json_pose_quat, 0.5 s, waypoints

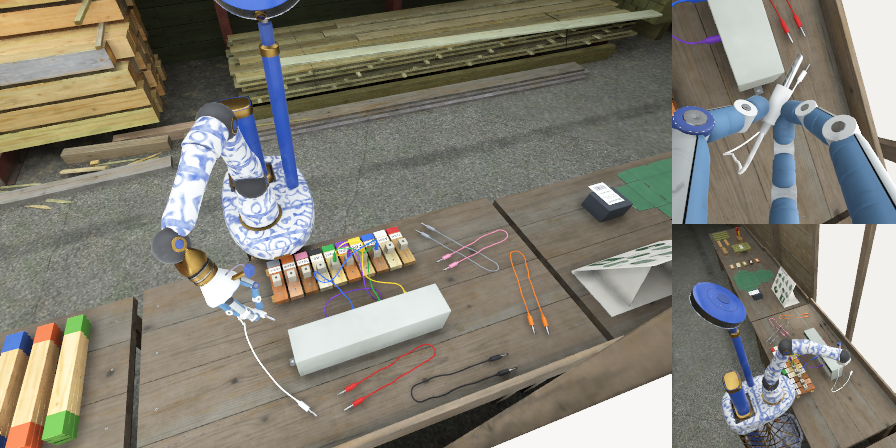R 556 -63 327, 36 43 -83, 72 -69 -4, 6, tips 0 -22 146, 7 1 148, -3 2 146. Base. Camera 962 40 1092, -61 17 -77, 30 95 -3
{"arm": {"position": [0.556, -0.063, 0.327], "rotation": [0.133, -0.882, -0.370, -0.259], "gripper": 0.006, "thumb": [0.000, -0.022, 0.146], "index": [0.007, 0.001, 0.148], "middle": [-0.003, 0.002, 0.146]}, "base": [0.000, 0.000, 0.000]}

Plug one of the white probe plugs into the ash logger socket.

{"arm": {"position": [0.517, -0.081, 0.460], "rotation": [0.155, -0.859, -0.362, -0.327], "gripper": 0.017, "thumb": [0.000, -0.003, 0.137], "index": [-0.021, -0.012, 0.126], "middle": [0.019, -0.011, 0.128]}}
